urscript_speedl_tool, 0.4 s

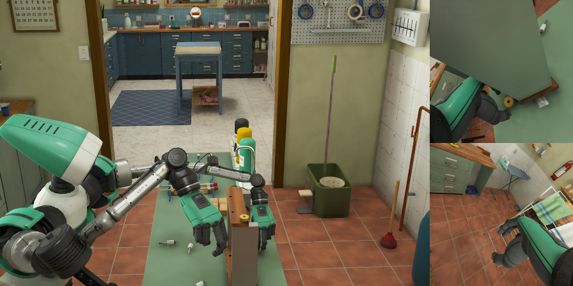R -18 632 932, 0 100 0, 65 0 -76, 44, tips 15 17 124, 24 76 125, 7 76 125, -10 40 66, -21 39 60. L 152 943 1402, 1 100 -1, -12 1 99, 43, tips 15 -18 125, 24 -76 125, 6 -76 125, -10 -40 66, -21 -39 60. Base. Camera 984, 0 37 93, 100 1 0

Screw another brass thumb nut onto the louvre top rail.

speedl(in_tool([0.000, 0.000, 0.000, 0.00, 0.00, 0.00]), a=5) # right
rq_move(139) # right
set_thumb([0.000, 0.000, 0.000]) # right
set_index([0.000, 0.000, 0.000]) # right
set_middle([0.000, 0.000, 0.000]) # right
set_ring([0.000, 0.000, 0.000]) # right
set_little([0.000, 0.000, 0.000]) # right
speedl(in_tool([0.003, 0.003, 0.052, -0.02, -0.01, 0.02]), a=5) # left
rq_move(139) # left
set_thumb([0.000, 0.000, 0.000]) # left
set_index([0.000, 0.000, 0.000]) # left
set_middle([0.000, 0.000, 0.000]) # left
set_ring([0.000, 0.000, 0.000]) # left
set_little([0.000, 0.000, 0.000]) # left
set_base([0.000, 0.000, 0.000])
